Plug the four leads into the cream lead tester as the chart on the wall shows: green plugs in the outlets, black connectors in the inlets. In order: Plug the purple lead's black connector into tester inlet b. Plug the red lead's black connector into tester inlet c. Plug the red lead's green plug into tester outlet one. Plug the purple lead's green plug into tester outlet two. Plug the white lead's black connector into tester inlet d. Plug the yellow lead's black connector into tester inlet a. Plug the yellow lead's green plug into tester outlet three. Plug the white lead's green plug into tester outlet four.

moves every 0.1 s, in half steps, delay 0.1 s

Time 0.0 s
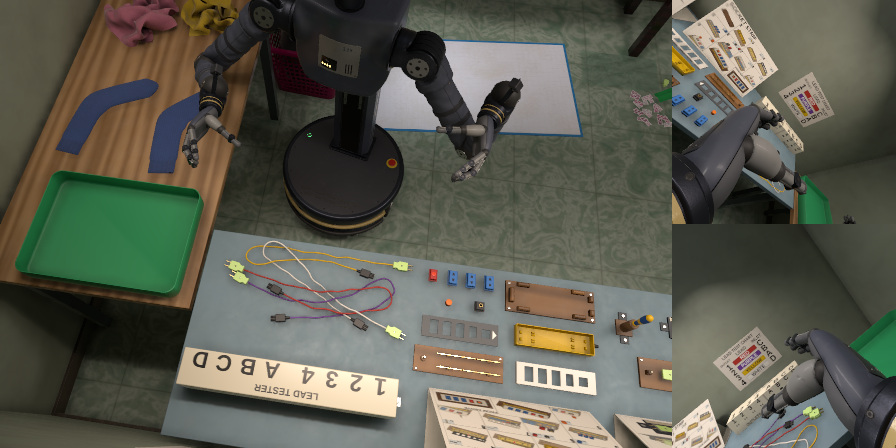C567 R434773414556506417421472445096t515488623i521606624m504606625r487607622l472604602e407828527 L576754403405500469469481593096t515512623i521394624m504394625r487393622l472396602e614829456

hold
R500496500 L500496500
R500486500e500486500 L500486500e500486500
R500472500e502470501 L500472500e499472502
R500458500e500458500 L500458500e500460500
R499450502e498454496 L501450503e505450496
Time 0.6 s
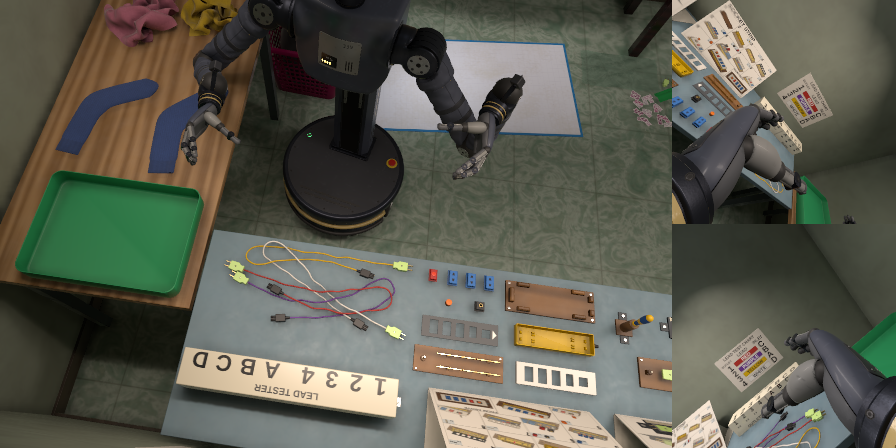C567 R435768414556506417421472445096t515488623i521606624m504606625r487607622l472604602e407825527 L576749403405500469469481593096t515512623i521394624m504394625r487393622l472396602e615826456

R500448500e496452495 L500446500e509448494
R500452500e498456496 L500454500e504454498
R500458500e500458500 L500458500e500458500
R500460500e502460501 L500460500e497460501
R500460500e501458503 L500460500e497460501
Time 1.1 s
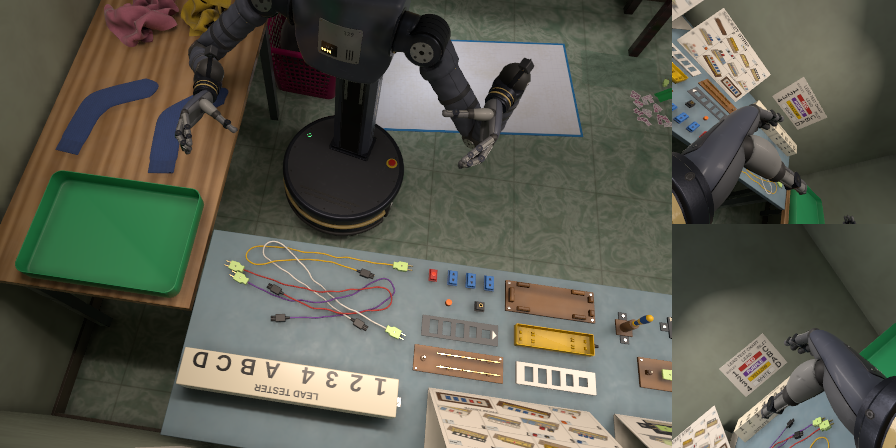C567 R434755414556506417421472445096t515488623i521606624m504606625r487607622l472604602e407813526 L576736403405500469469481593096t515512623i521394624m504394625r487393622l472396602e616813455

R500458500e500458500 L500458500e500458500
R500456500e500458500 L500456500e503456499
R500458500e502458501 L500458500e500458500
R500458500e501458503 L500458500e499460502
R500462500e502458504 L499460502e496462502
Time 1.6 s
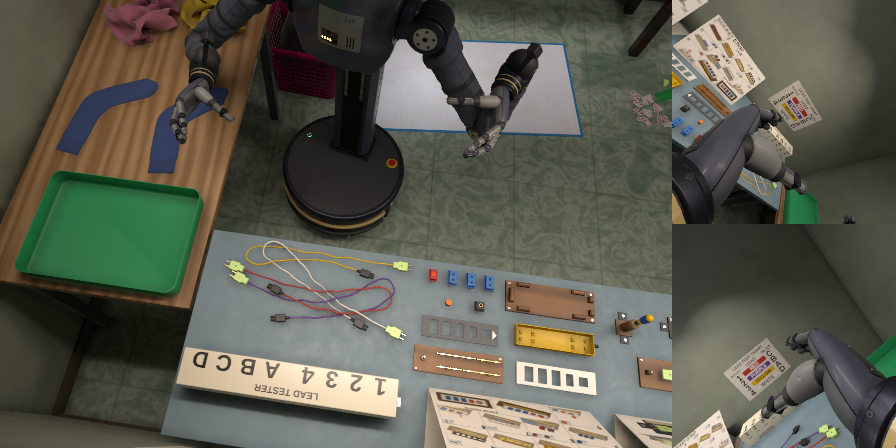C567 R434744414556506417421472445096t515488623i521606624m504606625r487607622l472604602e407801526 L576725403405500469469481593096t515512623i521394624m504394625r487393622l472396602e616802455

R500468500e505462508 L499468502e490468508
R500482500e505476508 L500482500e490482508
hold
R500500500
hold
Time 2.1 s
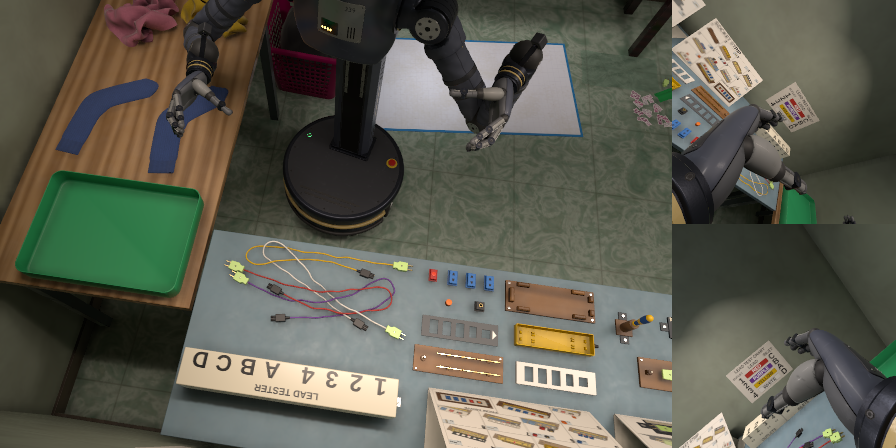C567 R434739414556506417421472445096t515488623i521606624m504606625r487607622l472604602e407793527 L576720403405500469469481593096t515512623i521394624m504394625r487393622l472396602e614795457

hold
hold
B503500503
B513500513
B528501529
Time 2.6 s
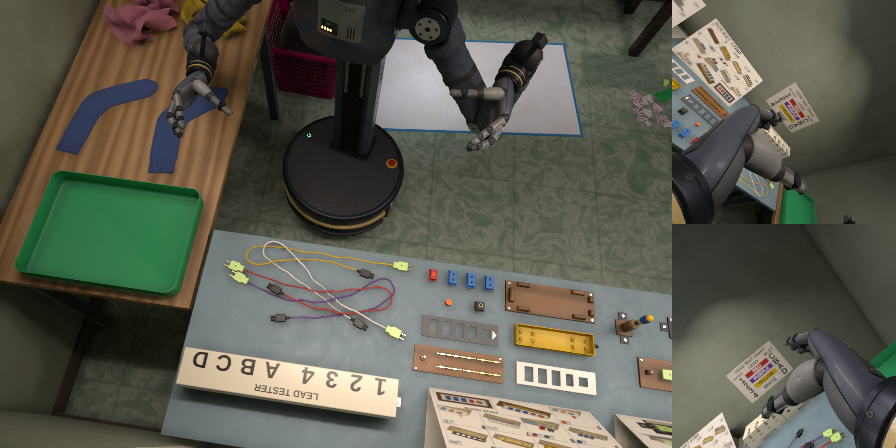C567 R435738413556505418422472445096t515488623i521606624m504606625r487607622l472604602e407793526 L577719403405499468469481593096t515512623i521394624m504394625r487393622l472396602e614795456

R499504490 L501504491 B542502544
B552502553
R502502489 B557503557
B557503559
R503498502 L502498504 B552503554
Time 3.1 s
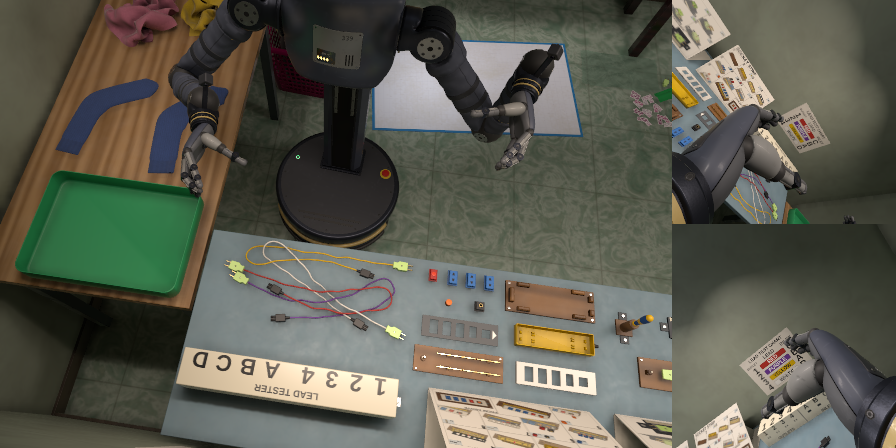C567 R449739374570506429433472431096t515488623i521606624m504606625r487607622l472604602e402794486 L591720390413500451452481586096t515512623i521394624m504394625r487393622l472396602e617795451

B543502542
B530501529
R497496508 B514500513
R494496513 L496496510 B503500499
R496494514 B499500488
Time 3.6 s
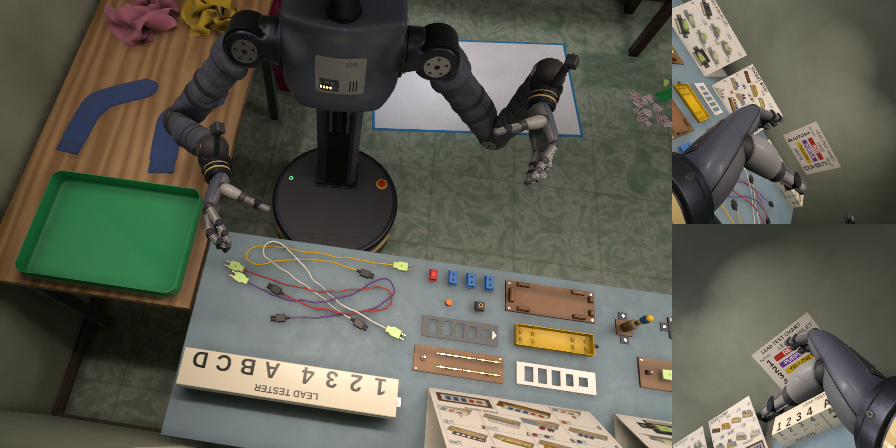C567 R462739350578506438441472424096t515488623i521606624m504606625r487607622l472604602e402794451 L601720382419500442443481580096t515512623i521394624m504394625r487393622l472396602e621795446

B499500478
R498502496 L497500493 B500500468
B500500458
B500500449
B500500441
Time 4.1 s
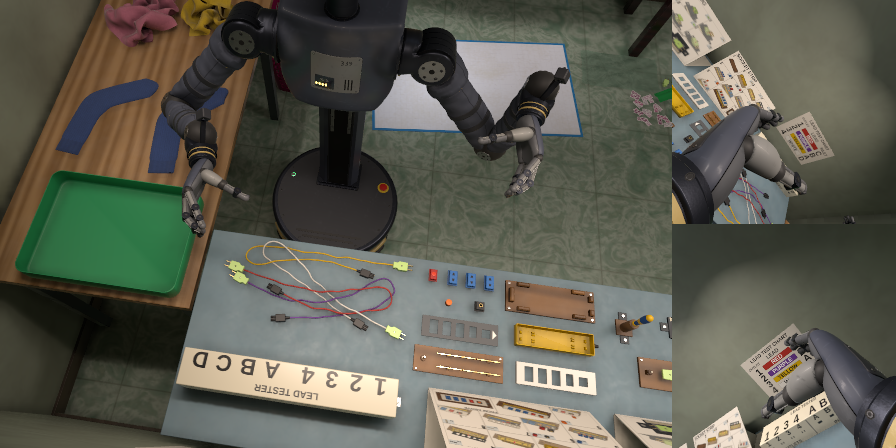C567 R448739358571506429433472431096t515488623i521606624m504606625r487607622l472604602e400793462 L589720373413500451452481586096t515512623i521394624m504394625r487393622l472396602e617795436

B500500435
R497500501 L498500499 B500500429
B500500425
B500500421
B500500419
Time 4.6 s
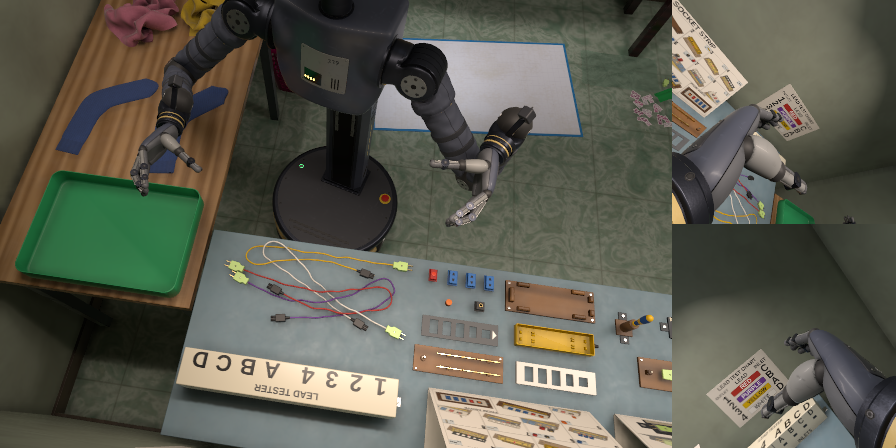C567 R418739379550506414418472450096t515488623i521606624m504606625r487607622l472604602e398793491 L558720358403500475476481595096t515512623i521394624m504394625r487393622l472396602e602795412

B500500418
B500500419
B500500421
B500500424
B500500428
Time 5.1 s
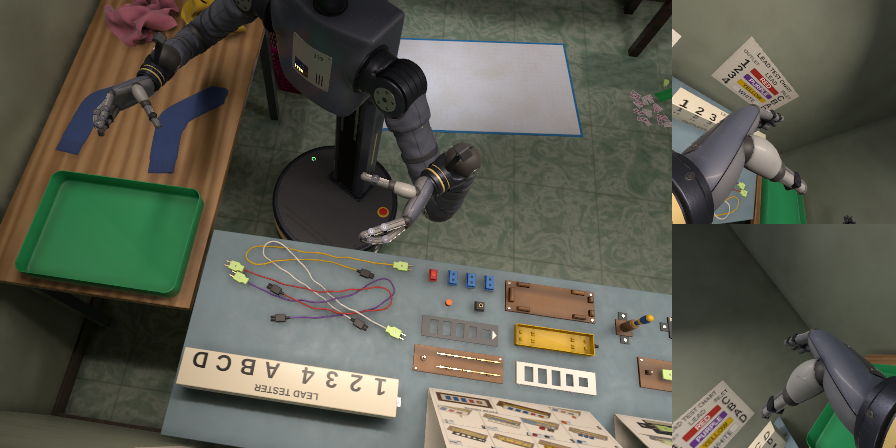C567 R391739412522506403407472477096t515488623i521606624m504606625r487607622l472604602e406793525 L519720351400500505505481598096t515512623i521394624m504394625r487393622l472396602e577795389

B500500434
B500500441
B500500449
B500500457
R501498498 L503500499 B500500466
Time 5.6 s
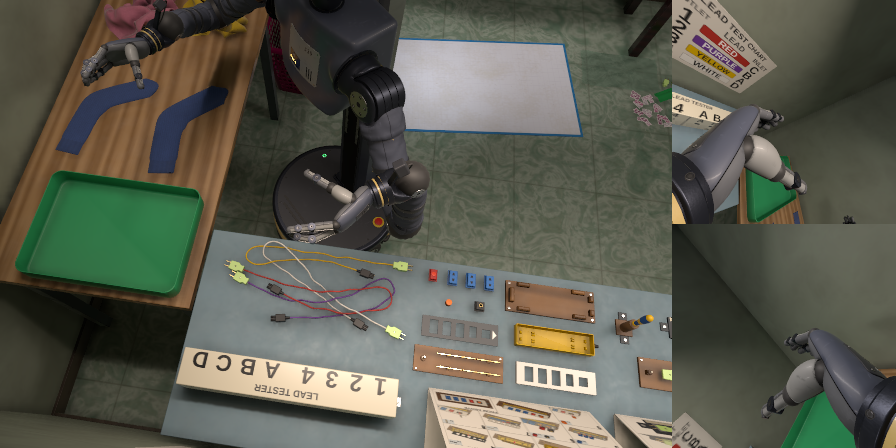C567 R379739442500506400404472499096t515488623i521606624m504606625r487607622l472604602e419793549 L490720353404500527527481594096t515512623i521394624m504394625r487393622l472396602e554795376

B500500476
R502500497 L503500499 B500500487
hold
hold
hold
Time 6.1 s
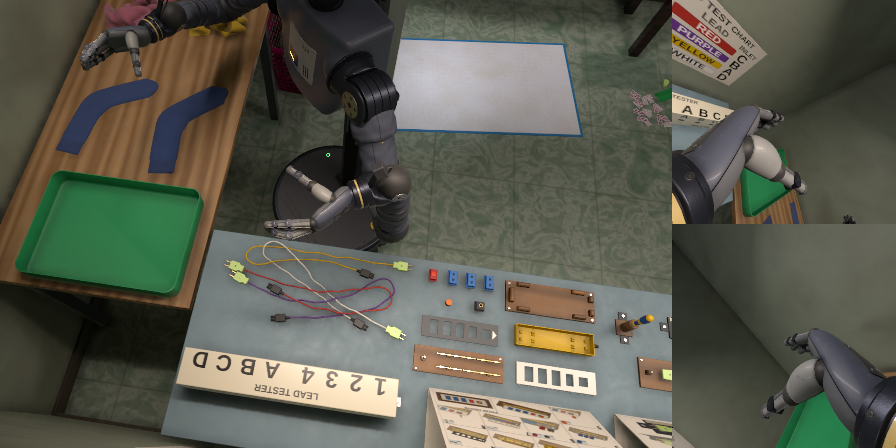C567 R377739450494506400404472505096t515488623i521606624m504606625r487607622l472604602e424793556 L482720354406500533533481593096t515512623i521394624m504394625r487393622l472396602e545795373

hold
hold
hold
Li499500500m500513500r500505501
Li496500500m500539491r500528499l501515506
Li495500500m501556468r501560478l505546502
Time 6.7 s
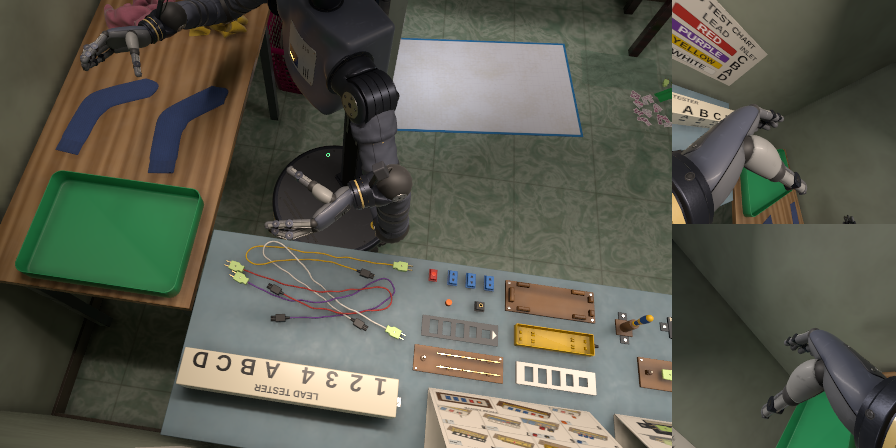C567 R377739449494506400404472504096t515488623i521606624m504606625r487607622l472604602e424793556 L482720354406500533533481593096t515512623i521394624m504402625r487397622l472396602e545795373

Li495500500m502546454r502558452l507563477
Lm502523460r504534448l506547454
Lm501506479r502508467l504518458
Li500499500l500500480
Ll501500496
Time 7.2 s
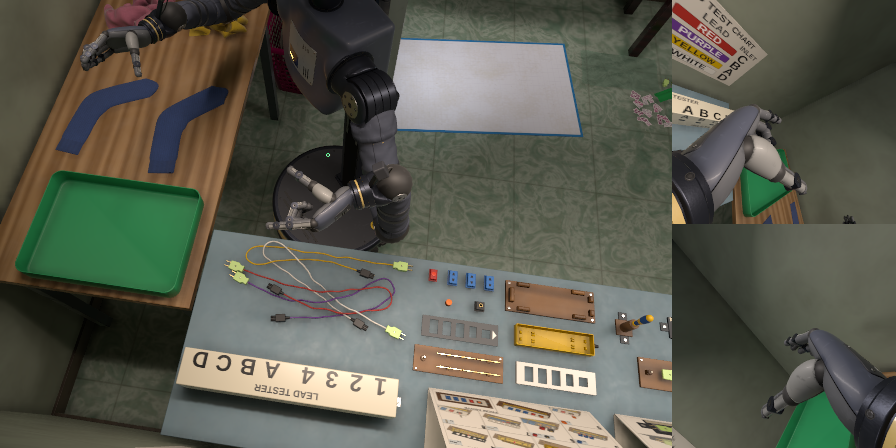C567 R377739450494506400404472504096t515488623i521606624m504606625r487607622l472604602e424793556 L482720354406500533533481593072t515512623i515395624m506457575r490460568l479462564e545795373

Lr500500499l501500498
L495508492499498497500
L487522480501494491500l500499497e517500506
L478542464504488483500l500500499e534498510
L470566450502482475500l500500499e547496516
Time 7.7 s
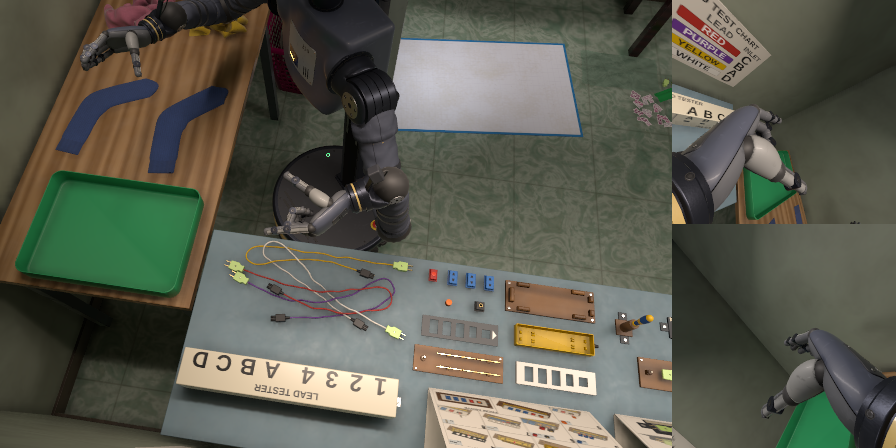C567 R377739450494506400404472504096t515488623i521606624m504606625r487607622l472604602e424793556 L480723351405504530529479594071t515512623i515395624m506457575r490460566l479461560e547795374

L467590441499478468500e558494520
L468614439494476461500e566488523
L476634442491478454500e571482526
L486646451487480449500e572474525
L499652461481486448500e569470522
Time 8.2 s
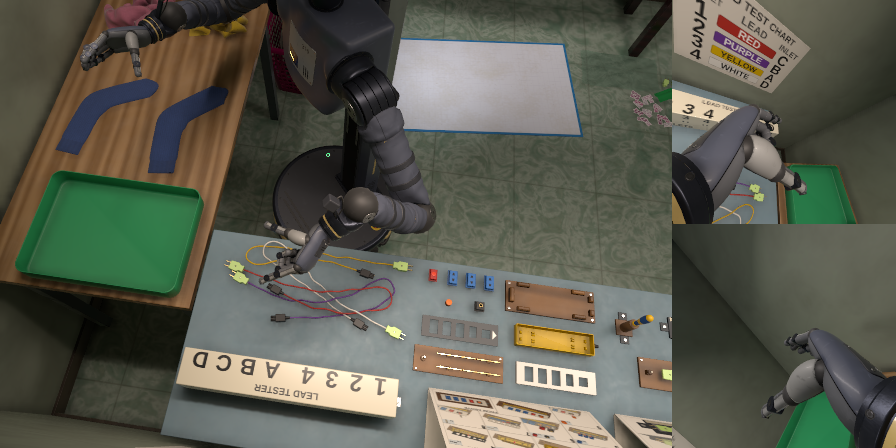C567 R377738450494506400404472504096t515488623i521606624m504606625r487607622l472604602e424793556 L472753335408537511503479598071t515512623i515395624m506457575r490460566l479461560e562792379

L509648475480492449500e563468521
L517634487482498453500e553468517
L520612498484502459500e544470514
L519586503487502468500e532476509
L516556505491502480500e520484506
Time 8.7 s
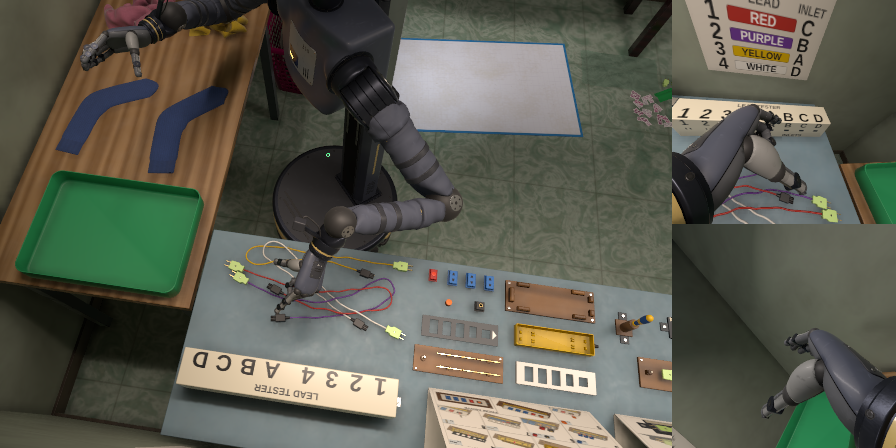C567 R377738449494506400404472504096t515488623i521606624m504606625r487607622l472604602e424793556 L476789330431572498494497600071t515512623i515395624m506457575r490460566l479461560e578784384

L508526503495502490500
L502508501
L500500500
hold
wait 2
L500504500t500496501i500504501
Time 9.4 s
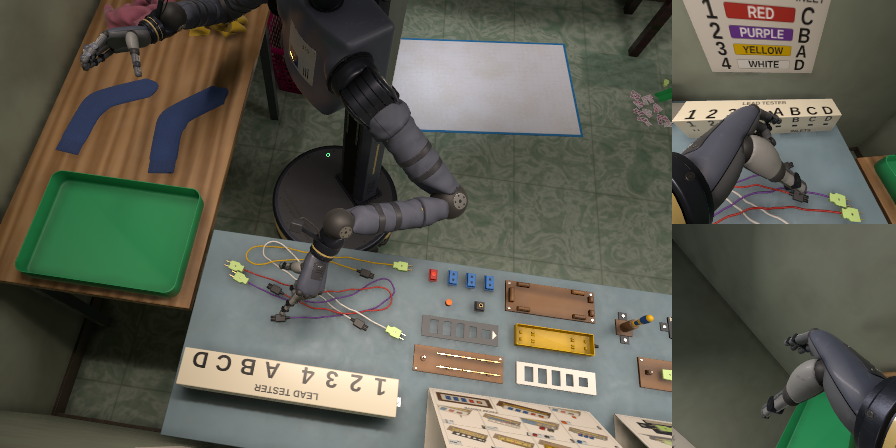C567 R377739450494506400404472504096t515488623i521606624m504606625r487607622l472604602e424794556 L478795331436577497495500600071t515512623i515395624m506457575r490460566l479461560e580782385

L500510500t500488501i500512501
L502520501i500512501
L502526501t500487500i500509499
L502528501t500488500i500509499
L500528500t500487500i500511500
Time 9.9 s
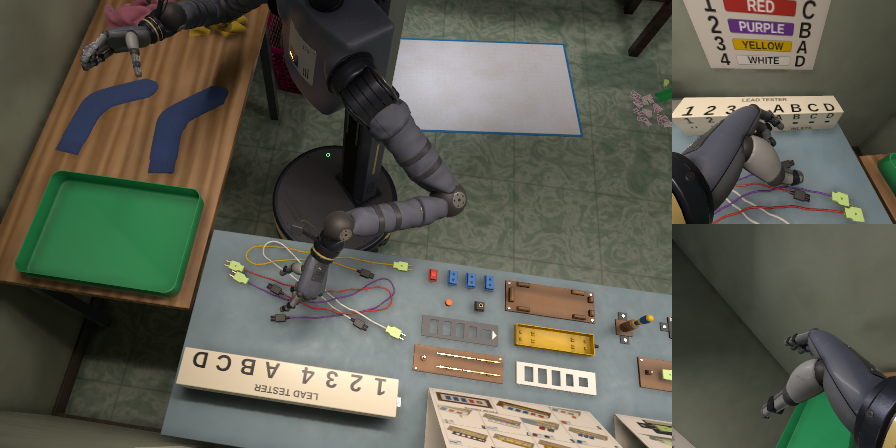C567 R377739450494506400404472504096t515488623i521606624m504606625r487607622l472604602e424794556 L478799331436577497495500600049t515497624i515410625m506457575r490460566l479461560e581784387

L502530501t500487500i500513500
L502528501502498501500t500488500i500512500
L502530501t500496500i500505500
L500528500t501480496i502520496m500500497r500499498l500500498e502504508
L500528500t500498500i500502500m500499500r500499500l500499500
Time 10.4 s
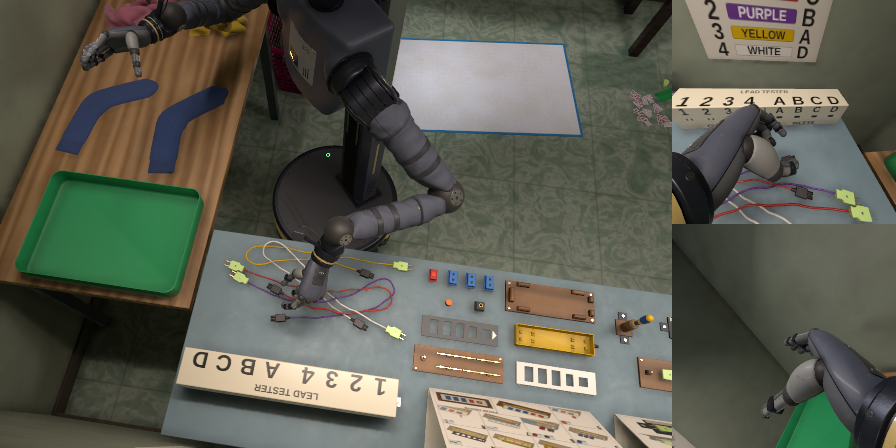C567 R377739450494506400404472504096t515488623i521606624m504606625r487607622l472604602e424794556 L479807331435576497494500600025t515481624i515426625m506457574r490460566l479461560e580787391

L502528501t500499500i500502500l500500501
L503530499t499506502i498492502m500500502r500500501l500500501
L502530501i499497501
L502528501
L502528501
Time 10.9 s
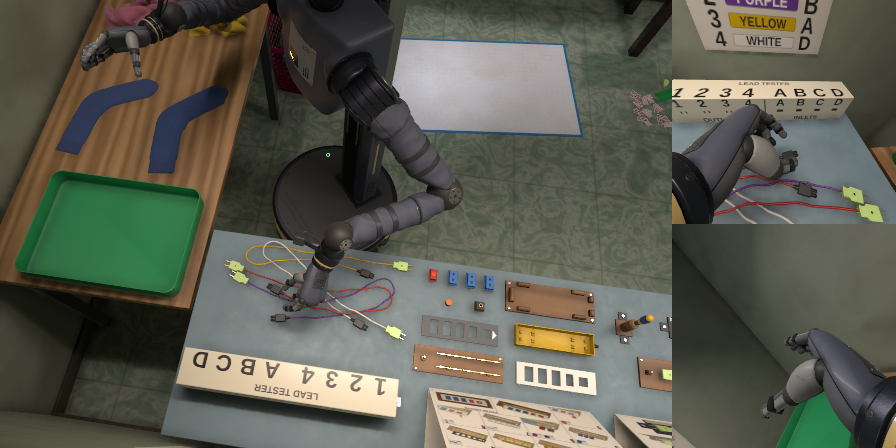C567 R377739450494506400404472504096t515488623i521606624m504606625r487607622l472604602e424794556 L479815331436576497494500600021t515478625i515428626m506456575r490459566l479461560e580789394

L500530500
L500530500
L500526500
L502524501
L502518501
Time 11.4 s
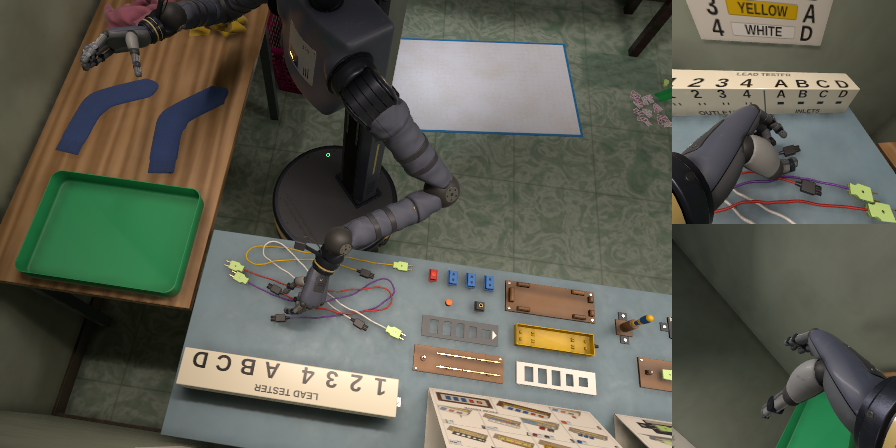C567 R377739450494506400404472504096t515488623i521606624m504606625r487607622l472604602e424794556 L479823331435576497494500600021t515478625i515428626m506457575r490459566l479461560e579792397

L500510500
Le500498496
L500502500
hold
hold
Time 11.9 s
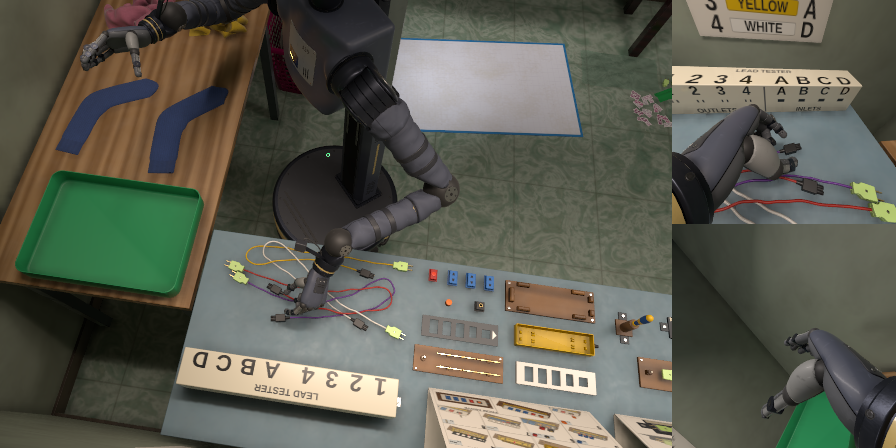C567 R377739449494506400404472504096t515488623i521606624m504606625r487607622l472604602e424794556 L479825331435576497494500600021t515478625i515428626m506457575r490459566l479461560e579792398

hold
L496508495t500498500i500502500
L490518486
L485530479
L484538473499498497500
L485546476
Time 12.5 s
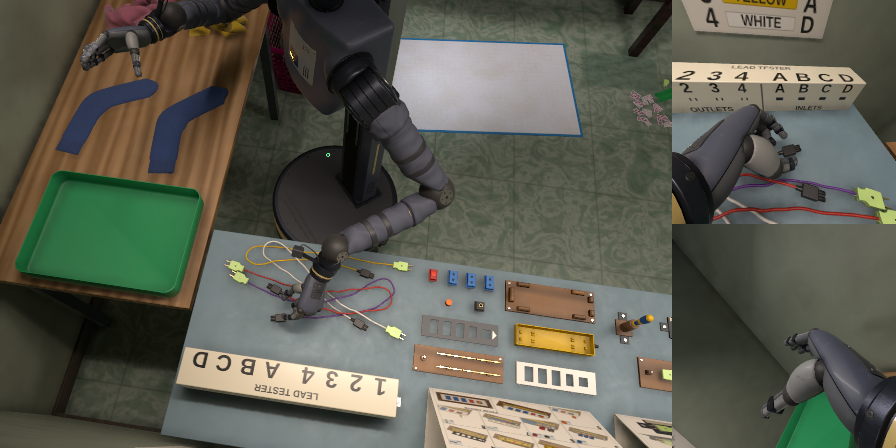C567 R377739450494506400404472504096t515488623i521606624m504606625r487607622l472604602e424794556 L477830328436576497494500600019t515477625i515430626m506457575r490459566l479461560e576794397

L487548483
L494544491e483512504
L499536497e490508505
L500526500e494506506
L499516502
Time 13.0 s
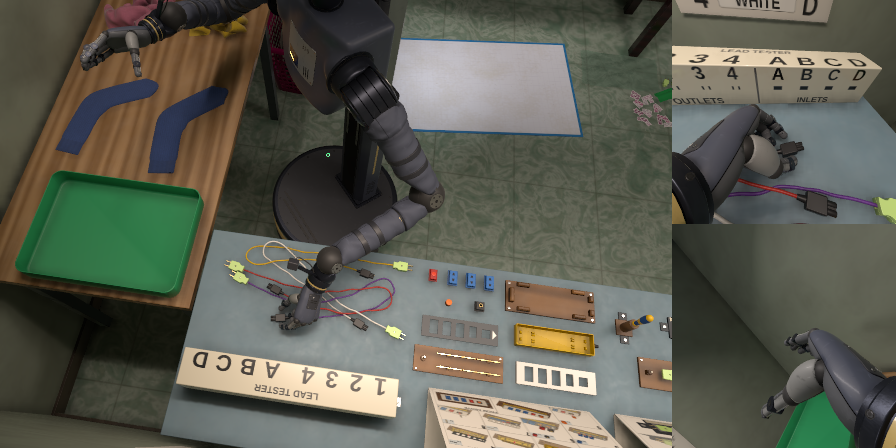C567 R377739450494506400404472504096t515488623i521606624m504606625r487607622l472604602e424793556 L475841324436577496494500600019t515477625i515430626m506457575r490459566l479461560e571798396

L500508500
hold
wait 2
Lt500494500i500506500
hold
Lt500494500i500507500
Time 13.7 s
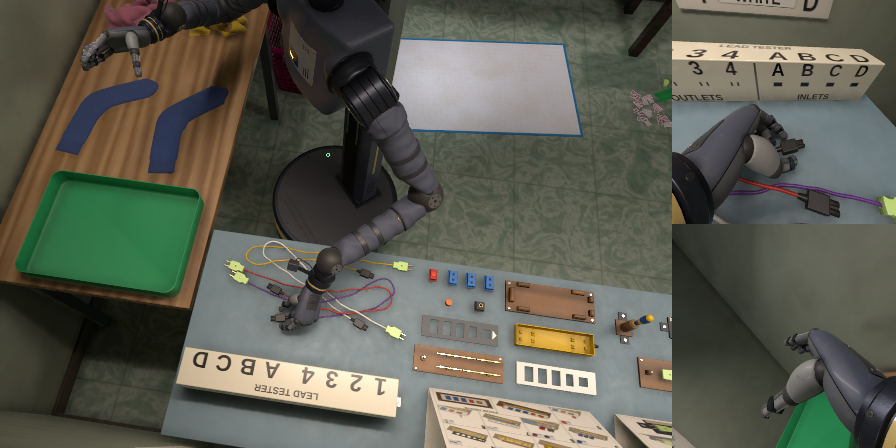C567 R377739450494506400404472504096t515488623i521606624m504606625r487607622l472604602e424793556 L475842324436577496493500600017t515475625i515431626m506457575r490459566l479461560e570798397

Lt500495500i500507500
Lt500495500i501507500
Lt500496499i501505499m500500499
Lt501488496i502512495m500500497r500500498l500500498
Lt502481493i503519492r500500497l501500497
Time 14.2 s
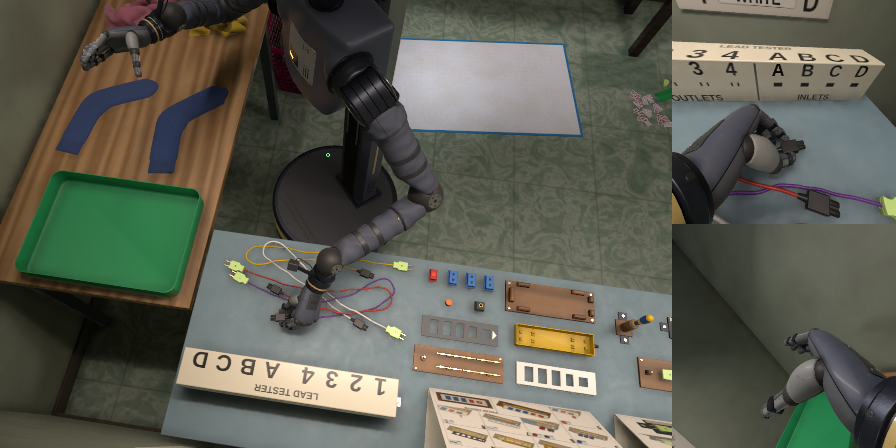C567 R377739450494506400404472504096t515488623i521606624m504606625r487607622l472604602e424793556 L475842324436577496493500600008t515470625i516438627m506457575r490459566l479461560e570798397

Lt502479492i503520492m500500497
Lt502479493m500500497r500500497l501499497
Lm500500497r500500497
Lm500500497l500500498
Lm500500497r500500497l500500498
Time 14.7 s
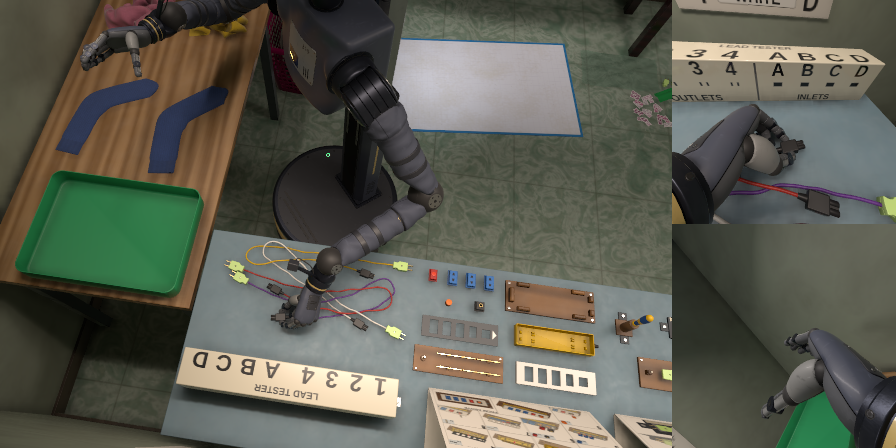C567 R377739450494506400404472504096t515488623i521606624m504606625r487607622l472604602e424793556 L475842324436577496493500600007t515469624i515439625m506456569r490460561l479460555e570798397

L500492500
L500478500m500500497r500500497l500499498
L500452500500496500500
L498424499500492500500m500500497r499499498l500499498
L493418496500484500500e489502491
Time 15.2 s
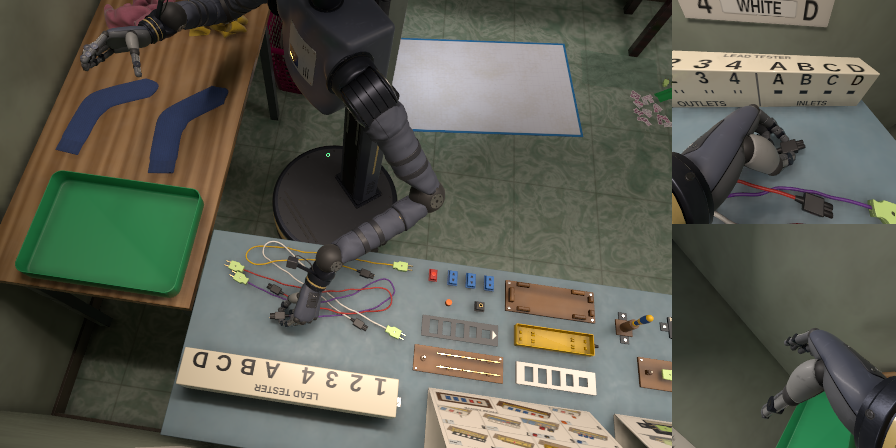C567 R377739449494506400404472504096t515488623i521606624m504606625r487607622l472604602e424793556 L475835324436577495491500600007t515469624i515439625m506456565r491460558l479459552e571798396

L487436494500474500500e465522499
L485462493500466500500m500499498r500499499l500499499e445538512
L484484495502462501500e433544519
L484496495502462501500
L484502495500464500500r500498499
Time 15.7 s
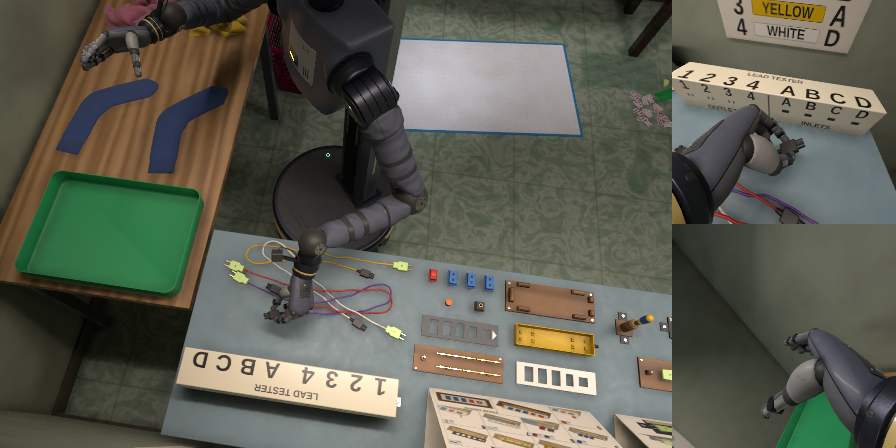C567 R377739449494506400404472505096t515488623i521606624m504606625r487607622l472604602e424793556 L472823322440577478464499593007t515469624i515439625m507455562r490458556l478458551e561804398

L485502493500464500500
L484502495500462500500
L484502495500462500500
L483502494500464500500e429512504
L483500494500464500500e429508500
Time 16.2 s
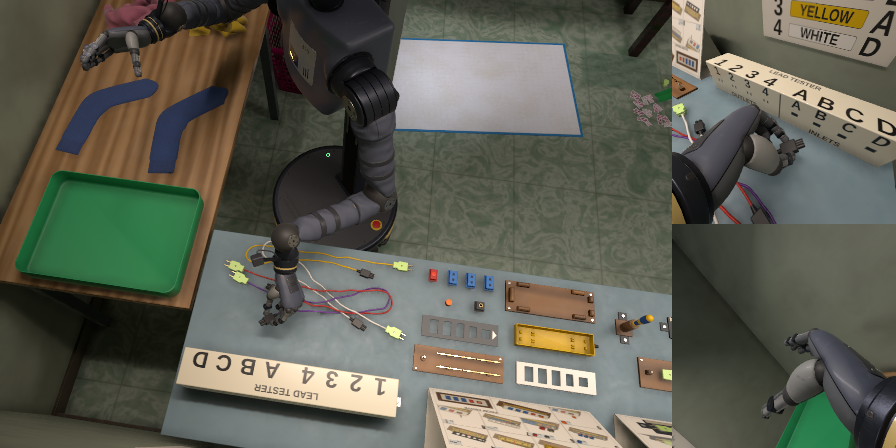C567 R377739450494506400404472505096t515488623i521606624m504606625r487607622l472604602e424794556 L468824320450577459435498576007t515469624i515439625m507455562r490457556l478458551e541812403

L484500495500464500500e427504499
L484502495501462498500e432500492
L483502494501462498500e440492478
L484502492502464501500e442488475
L484502492502464501500e437488484
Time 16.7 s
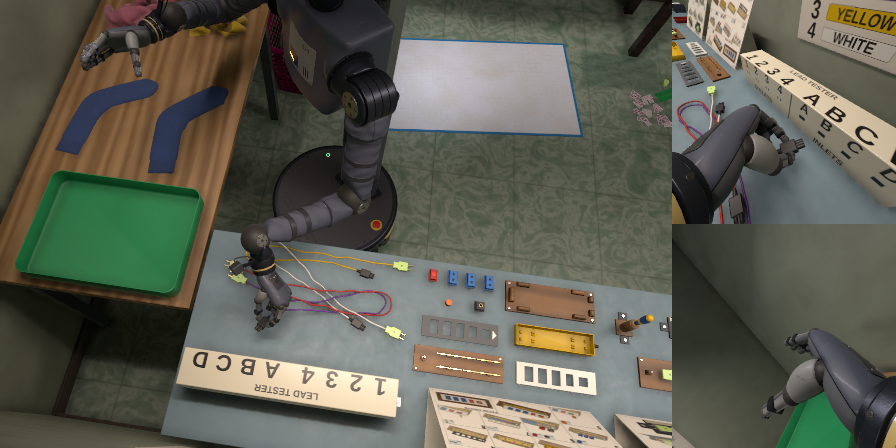C567 R377739450494506400404472505096t515488623i521606624m504606625r487607622l472604602e424793556 L464824318467577445413499550007t514469624i515439625m507455562r490457556l478458551e523812401

L484502492500464500500e431486489
L484500492500462500500e429482488
L483508489500464500500
L484524485500470500500t504479493
L487534475502480501500
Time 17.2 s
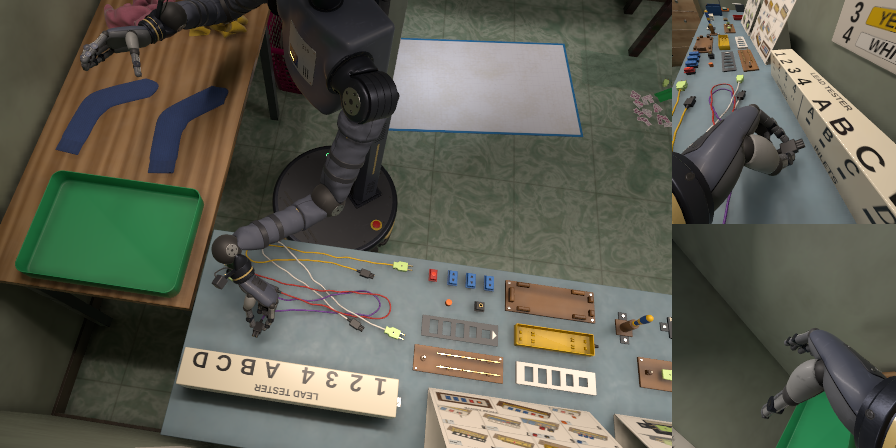C567 R377739450494506400404472505096t515488623i521606624m504606625r487607622l472604602e424794556 L461826315487577438402498518007t514469624i515439625m507455562r490457556l478458551e505808397

L492534464502490501500
L495524463
L497512472
L499502483
hold
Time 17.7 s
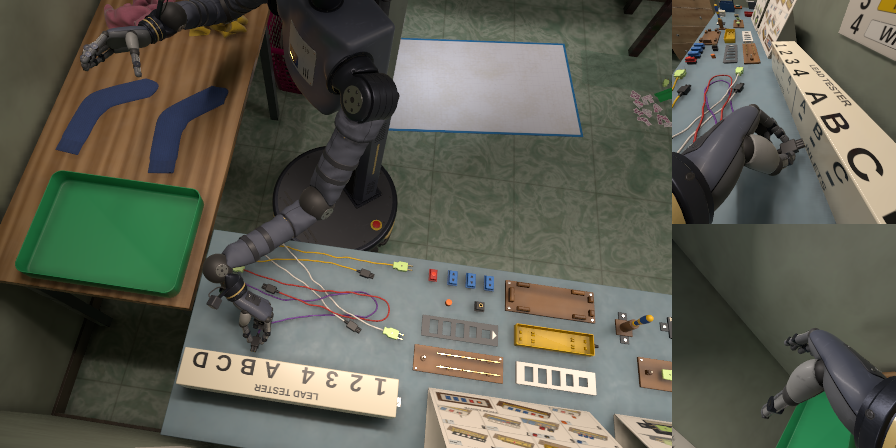C567 R377739449494506400404472504096t515488623i521606624m504606625r487607622l472604602e424794556 L459832307491577437401498512007t515469624i515439625m507455562r490457556l478458551e498803393

hold
hold
hold
hold
hold
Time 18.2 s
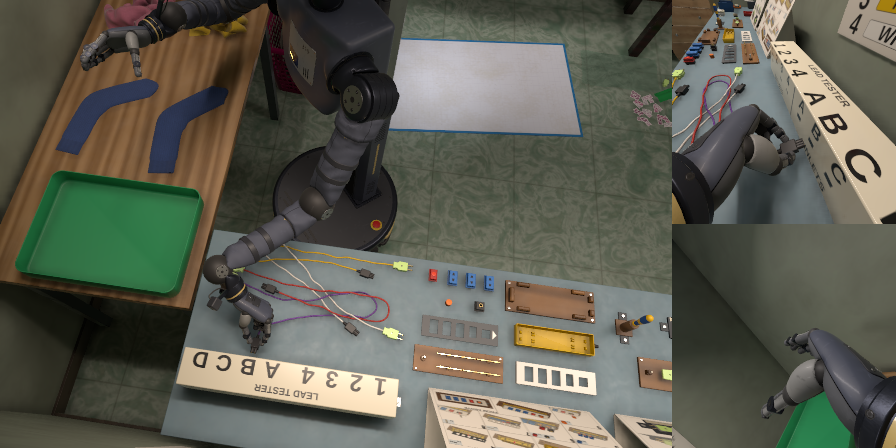C567 R377739450494506400404472504096t515488623i521606624m504606625r487607622l472604602e424794556 L459832307491577437401498512007t515469624i515439625m507455562r490457556l478458551e498803392

hold
L498500499506500499500
L498498499513500499500
L499496497517498499500
L501498498520498498500
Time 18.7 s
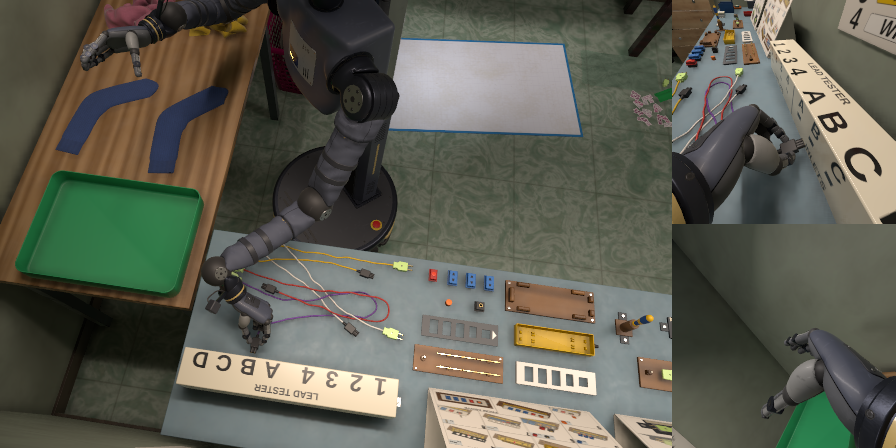C567 R377739450494506400404472504096t515488623i521606624m504606625r487607622l472604602e424793556 L459832307491581442401498512007t515469624i515439625m507455562r490457556l478458551e496802391

L502498497523498498500
L500498496523500498500
L499498497523500498500
L499498497523500498500
L500498493520498498500
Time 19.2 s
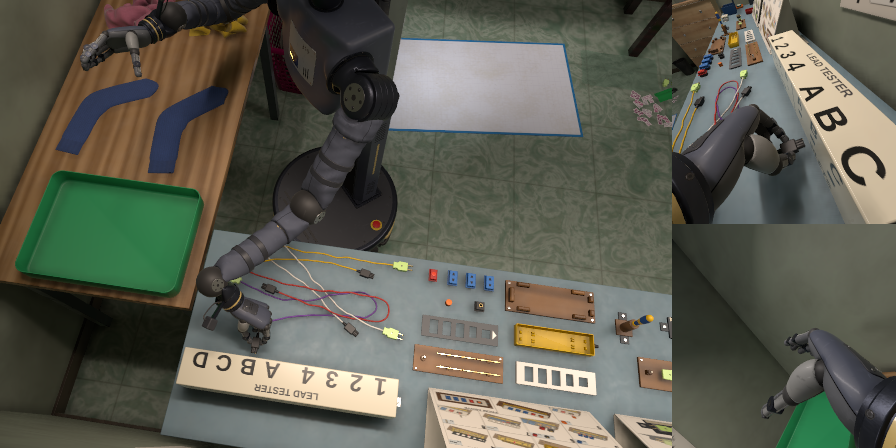C567 R377739450494506400404472504096t515488623i521606624m504606625r487607622l472604602e424794556 L459832307494591460401498510007t515469624i515439625m507455562r490457556l478458551e492797387

L499498490517498499500
L499498490
L499498490503500499500
hold
hold
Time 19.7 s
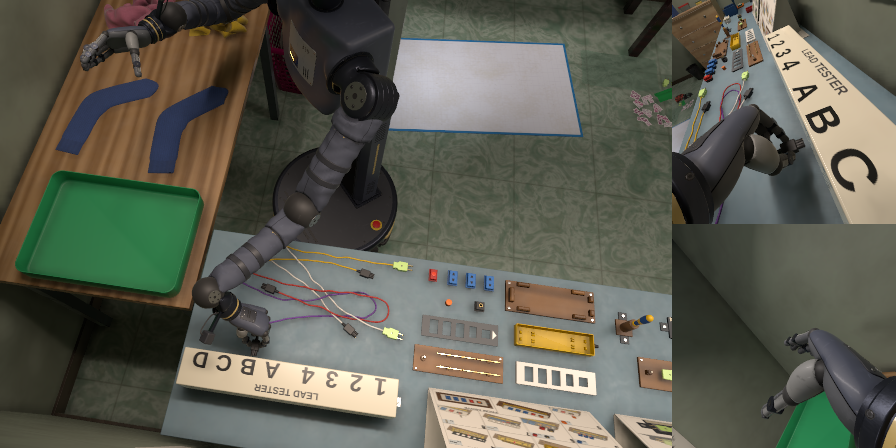C567 R377739449494506400404472504096t515488623i521606624m504606625r487607622l472604602e424794556 L459832304495595469400498509007t515469624i515439625m507455562r490457556l478458551e489792382

L500500500
hold
hold
L500500496505500503500
L501500491507500507500
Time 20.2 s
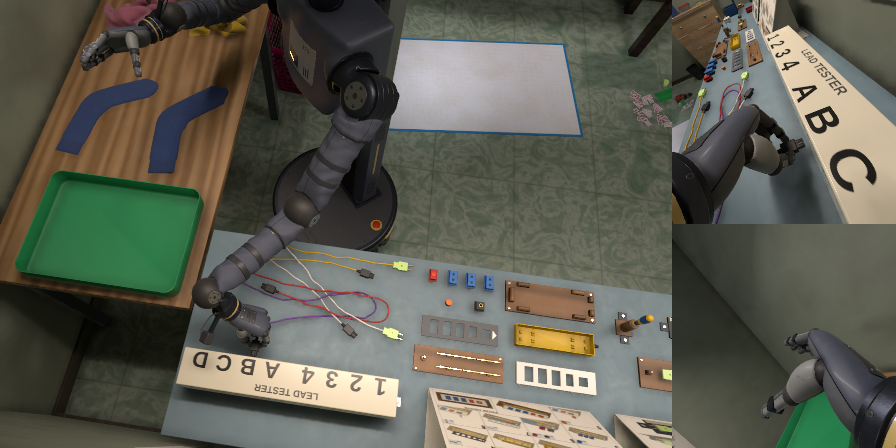C567 R377739450494506400404472504096t515488623i521606624m504606625r487607622l472604602e424794556 L459832304495595469400497509007t515469624i515439625m507455562r490457556l478458551e488792382

L500500488
L499500490502500501500
L499498490
L500498493
L500500496
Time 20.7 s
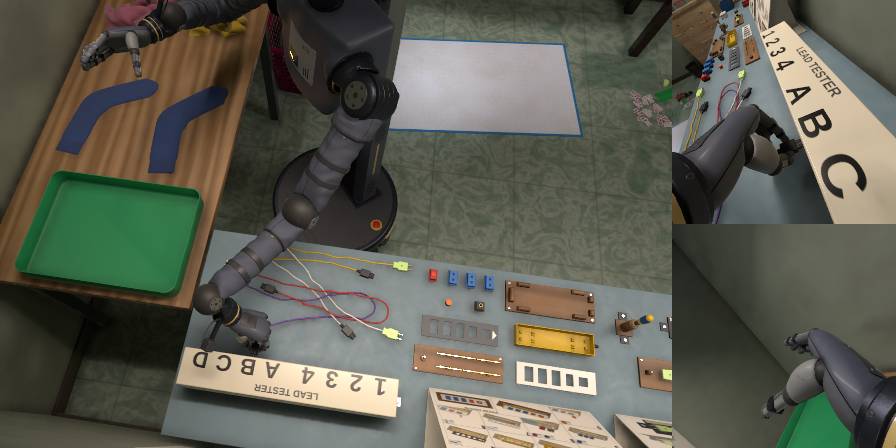C567 R377739450494506400404472504096t515488623i521606624m504606625r487607622l472604602e424794556 L458832302492596473401494509007t514469624i515439625m507455562r490457556l478458551e488790380

hold
hold
Lt505479492i503519493
hold
hold
hold
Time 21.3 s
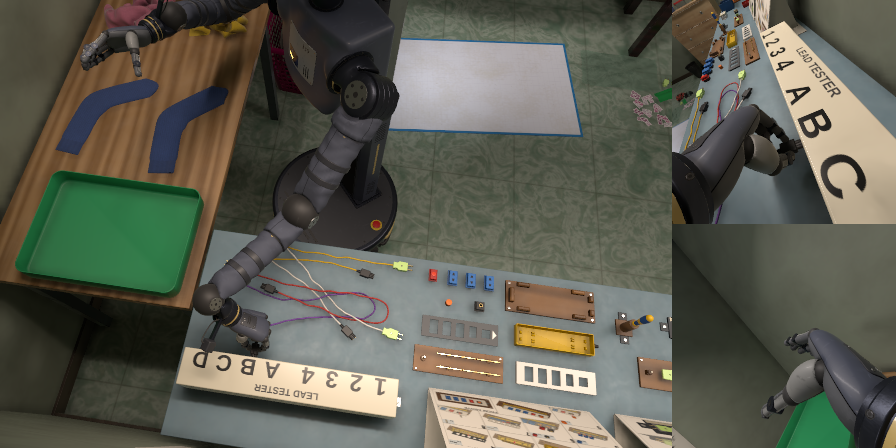C567 R377739450494505400404472505096t515488623i521606624m504606625r487607622l472604602e424794556 L458832302492596473401494509007t514469624i515439625m507455562r490457556l478458551e488789379

L499500494
L500500493
L500500493
hold
hold
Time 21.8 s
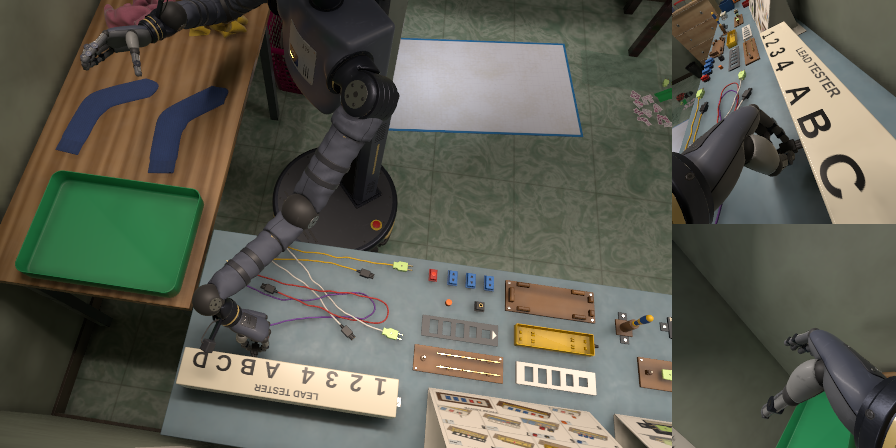C567 R377738450494505400404472505096t515488623i521606624m504606625r487607622l472604602e424794556 L458832302492596473401495509007t514468624i515438625m507455562r490457556l478458551e487789379

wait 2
L502502501t506480494
L504502509
L503502514
L501500513
hold
